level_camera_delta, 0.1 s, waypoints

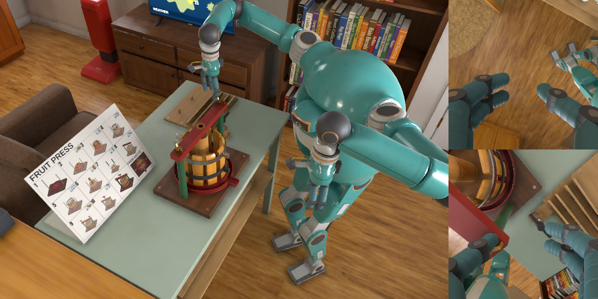R -46 845 1134, 0 100 -1, -38 1 93, 54, tips 0 -38 146, 12 33 146, -12 33 146. L 227 761 581, -1 100 0, 12 0 99, 32, tips 0 25 146, 12 -24 146, -12 -24 147. Base. Camera 1129, 0 71 70, 100 0 0

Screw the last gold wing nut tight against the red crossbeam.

R509500507501493500497t500504500i500500500m500500500 L500499499500500500501t500500500i500500500m500500500 B500500500
